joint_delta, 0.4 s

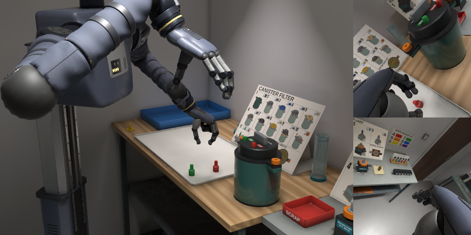R joints 75 68 -43 129 -105 99 -128, 448 -278 1361, 0 0 -100, 100 0 0, 96, tips 15 -12 123, 21 106 124, 4 106 125, -13 107 122, -28 104 102. L joints -42 61 -6 137 0 -61 74, 306 330 1005, 1 0 -100, -96 -29 0, 28, tips 15 -25 124, 24 -68 125, 7 -68 126, -10 -40 66, -21 -39 60. Torso joints 922. Base. Camera 667 -1116 1578, -29 91 -31, 95 31 -1

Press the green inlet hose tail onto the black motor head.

R501499500499499501500500 L456394450441356527552499t500499500i500501500m499500500r500500500l501500500 B500500500
